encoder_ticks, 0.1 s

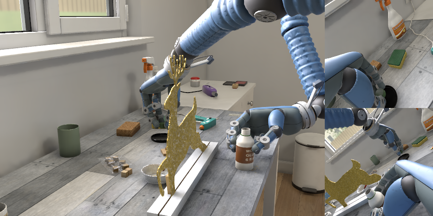R joints 95 15 16 123 -38 80 43, 535 -28 72, 23 89 -39, 97 -25 -1, 43, tips 27 40 198, 41 108 199, 11 109 198, -19 69 90. L joints 88 -11 60 42 85 40 -134, 865 -168 70, -2 1 -100, -94 33 2, 18, tips 26 -52 197, 42 -98 200, 11 -95 199, -19 -69 90. Torso joints 286. Camera 352 996 441, 39 -89 -24, -92 -40 -1
3128,2223,2233,3448,1620,2964,2539,43,27,40,198,41,108,199,11,109,198,-19,69,90,3055,1926,2727,2523,3018,2503,520,18,26,-52,197,42,-98,200,11,-95,199,-19,-69,90,286

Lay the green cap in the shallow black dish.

3123,2222,2232,3445,1621,2962,2539,28,26,79,186,39,86,193,10,91,192,-19,69,90,3053,1930,2725,2527,3011,2486,524,3,30,-74,191,39,-83,195,11,-90,197,-19,-69,90,286
